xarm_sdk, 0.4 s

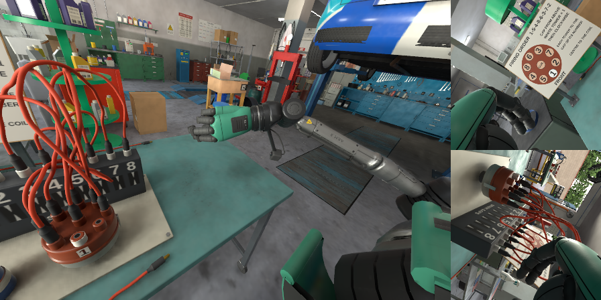R 484 -272 1058, 93 16 -33, -18 98 -5, 24, tips 15 27 124, 23 66 126, 6 67 125, -10 40 66, -21 39 60. L 356 424 1172, 44 24 -87, -90 20 -40, 24, tips 15 -27 124, 23 -66 125, 7 -67 125, -10 -41 66, -22 -39 60. Base. Head -41 22. Camera 171 -59 1232, 60 -61 -52, -64 -75 15
right.set_servo_cartesian([484.3, -272.4, 1057.7, -171.2, 70.6, -161.2])
right.set_gripper_position(214)
right.move_thumb(15.4, 27.3, 124.5)
right.move_index(23.4, 66.3, 125.7)
right.move_middle(6.2, 66.7, 125.2)
right.move_ring(-9.8, 39.9, 66.1)
right.move_little(-21.4, 38.6, 59.8)
left.set_servo_cartesian([355.8, 423.5, 1172.1, -155.3, 17.6, -94.4])
left.set_gripper_position(213)
left.move_thumb(14.8, -27.5, 124.3)
left.move_index(23.4, -66.3, 125.1)
left.move_middle(6.5, -66.7, 125.1)
left.move_ring(-9.7, -40.5, 66.2)
left.move_little(-21.7, -39.2, 59.6)
base.move(0.0, 0.0, 0.0)
head.move(-41.0, 22.0)

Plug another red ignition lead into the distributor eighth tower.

right.set_servo_cartesian([483.9, -274.1, 1057.5, -171.5, 70.7, -161.5])
right.set_gripper_position(216)
right.move_thumb(15.5, 27.1, 124.5)
right.move_middle(6.2, 66.8, 125.2)
right.move_ring(-9.9, 40.1, 65.3)
right.move_little(-21.2, 38.6, 59.9)
left.set_servo_cartesian([355.4, 421.6, 1173.0, -155.3, 17.8, -94.4])
left.set_gripper_position(217)
left.move_index(23.3, -65.5, 125.1)
left.move_middle(6.5, -67.6, 125.0)
left.move_ring(-9.8, -40.8, 65.4)
left.move_little(-21.5, -39.2, 59.7)
base.move(-9.0, -95.9, -1.9)
